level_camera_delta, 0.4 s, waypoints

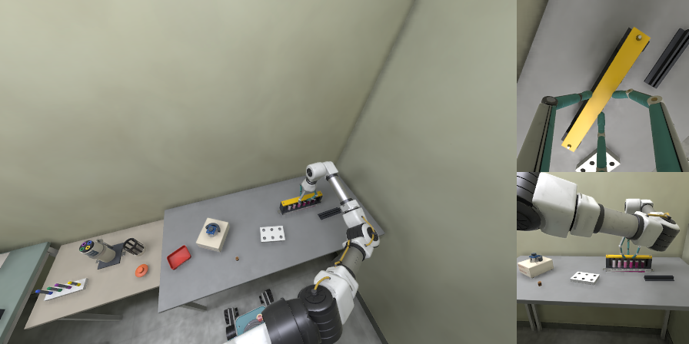R 287 959 609, -2 100 5, 31 5 -95, 44, tips 0 -30 202, 25 12 199, -26 11 199. Base. Camera 1060, 0 75 66, 100 1 0

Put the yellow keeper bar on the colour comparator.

R500502500500500500501t500499500i501501500m499501500 B500500500
